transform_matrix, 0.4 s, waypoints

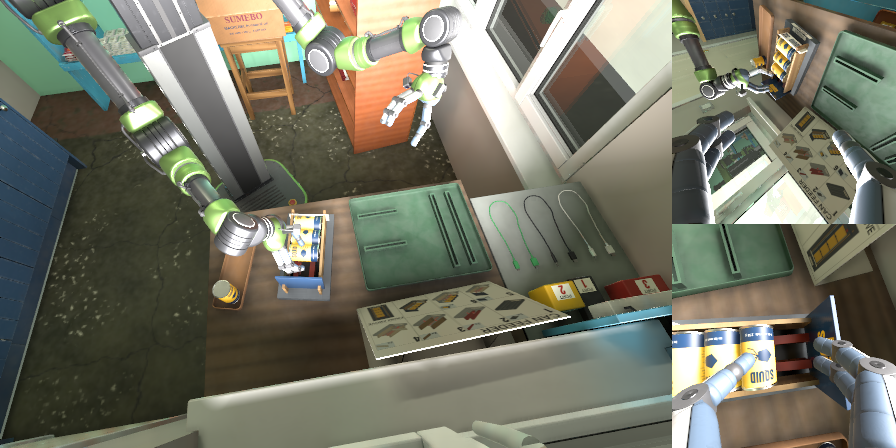R 715 -77 946, 41 24 -88, 75 -64 18, 64, tips 0 -41 145, 12 40 147, -12 40 147. L 674 311 1140, 19 -80 -56, 34 59 -73, 109, tips 0 64 146, 12 -62 147, -12 -62 147. Base. Camera 1033 -147 1734, -37 24 -90, 60 80 -4
right matrix: 0.518 0.752 0.409 0.715 0.735 -0.635 0.237 -0.077 0.438 0.178 -0.881 0.946; gripper: 0.064; thumb: 0.000 -0.041 0.145; index: 0.012 0.040 0.147; middle: -0.012 0.040 0.147
left matrix: -0.922 0.339 0.190 0.674 0.052 0.593 -0.804 0.311 -0.385 -0.731 -0.564 1.140; gripper: 0.109; thumb: 0.000 0.064 0.146; index: 0.012 -0.062 0.147; middle: -0.012 -0.062 0.147
base: 0.000 0.000 0.000

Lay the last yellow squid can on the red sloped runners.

right matrix: 0.486 0.627 0.609 0.684 0.506 -0.770 0.389 -0.170 0.712 0.119 -0.691 0.977; gripper: 0.065; thumb: 0.000 -0.042 0.145; index: 0.012 0.041 0.147; middle: -0.012 0.041 0.147
left matrix: -0.922 0.337 0.190 0.674 0.051 0.593 -0.804 0.311 -0.384 -0.731 -0.564 1.140; index: 0.012 -0.063 0.147
